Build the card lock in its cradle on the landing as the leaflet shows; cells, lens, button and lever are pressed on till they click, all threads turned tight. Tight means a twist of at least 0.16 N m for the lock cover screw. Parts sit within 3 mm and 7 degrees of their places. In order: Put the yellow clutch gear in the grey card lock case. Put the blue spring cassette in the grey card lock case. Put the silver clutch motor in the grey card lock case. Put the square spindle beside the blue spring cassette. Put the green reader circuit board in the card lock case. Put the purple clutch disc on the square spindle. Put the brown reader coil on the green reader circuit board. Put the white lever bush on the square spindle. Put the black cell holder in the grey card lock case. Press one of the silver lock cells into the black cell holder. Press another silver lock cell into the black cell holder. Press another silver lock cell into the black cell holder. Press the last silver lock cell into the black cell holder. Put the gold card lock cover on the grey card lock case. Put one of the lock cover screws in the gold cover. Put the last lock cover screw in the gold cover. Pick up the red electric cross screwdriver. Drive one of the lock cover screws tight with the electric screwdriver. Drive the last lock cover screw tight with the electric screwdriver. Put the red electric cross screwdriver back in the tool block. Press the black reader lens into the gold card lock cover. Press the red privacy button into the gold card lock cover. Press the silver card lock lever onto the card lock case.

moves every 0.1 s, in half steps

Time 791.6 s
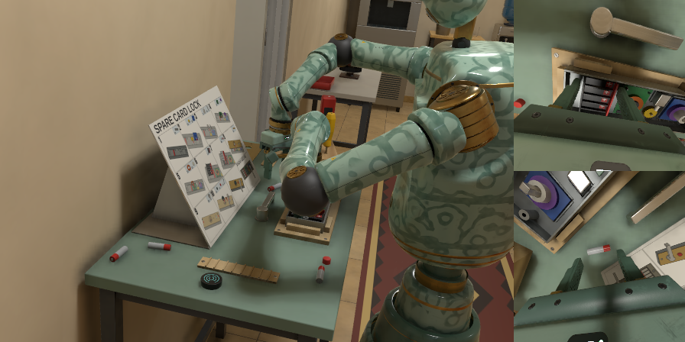C522 R528643597500600500433500426062e570562650 L542649550500600500526500597067e533601478

hold
L502494499
L502486499
L503474495
L502460487
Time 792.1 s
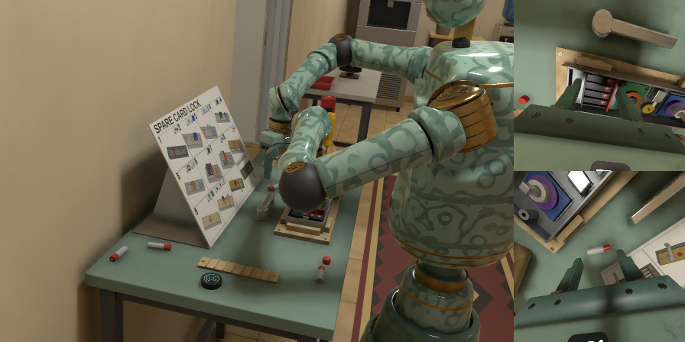C522 R528643597500600500433500426062e570562650 L542644549500600500525500597063e532599477

L503450470499500498500
L507446451499500496500
R502502499 L509456432498498494500e499466435
R502508499 L509470415497498492500e515476417
R502514499 L512484403497498492500e527482404
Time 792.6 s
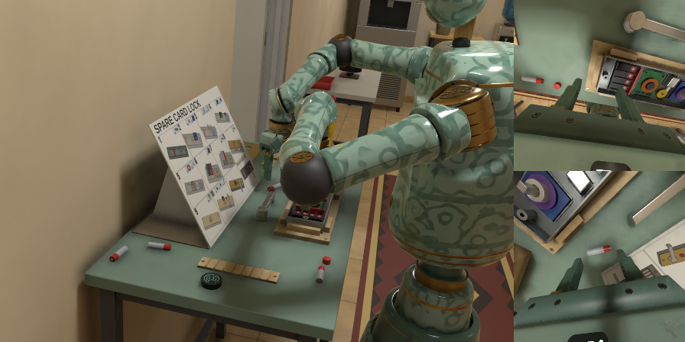C522 R528645597500600500433500426062e570562650 L544633531504600500524499597063e531589463

R504514499 L513494399497498492500e538486399
R504514499500502500500 L512498397497498491500e548486398
R502516499 L514500396497498491500e559482400
R502518499 L513508399496498493500e568482406
R502520499 L510518404496498493500
